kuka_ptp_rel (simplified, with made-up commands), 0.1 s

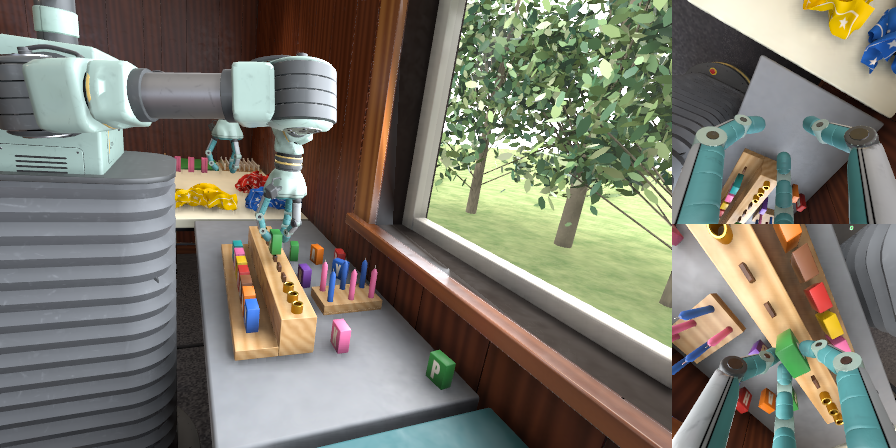R joints 98 26 -104 111 -113 93 118, 437 -82 139, -3 0 -100, -46 89 1, 20, tips 0 -12 148, 25 14 149, -11 7 148. L joints 104 78 -97 122 -122 116 63, 365 398 202, 0 0 -100, 54 84 0, 49, tips 0 33 146, 28 -17 147, -28 -17 147. Torso joints 331. Base. Camera 230 -884 427, 37 88 -29, 93 -36 11

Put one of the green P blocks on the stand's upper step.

R: PTP_REL {A1 -0.38, A2 0.36, A3 -0.05, A4 0.98, A5 -1.27, A6 -0.62, A7 1.67}
R: GRIP(4.7)
L: GRIP(50.0)
